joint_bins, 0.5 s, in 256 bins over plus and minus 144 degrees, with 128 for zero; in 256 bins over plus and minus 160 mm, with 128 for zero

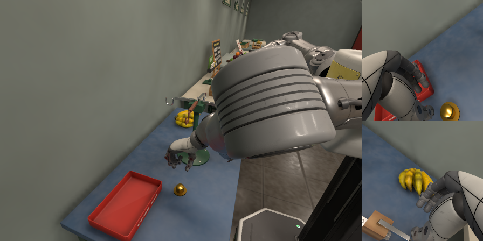R joints 59 94 -70 128 -125 52 -114, 492 -344 190, 0 0 -100, 100 -1 0, 36, tips 14 25 134, 26 77 135, 7 77 135, -10 43 71. L joints 88 67 -122 131 20 -56 116, 562 216 138, 0 0 -100, -100 1 0, 33, tips 15 -26 134, 25 -75 136, 7 -75 135, -11 -45 67. Torso joints 710. Base. Camera 387 704 616, 30 -82 -48, -93 -36 3

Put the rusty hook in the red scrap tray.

128 128 128 128 129 128 128 88 128 128 128 128 128 128 128 128 128 128 128 128 143 135 129 134 146 128 119 81 128 128 128 128 128 128 128 128 128 128 129 129 125 128 128 128
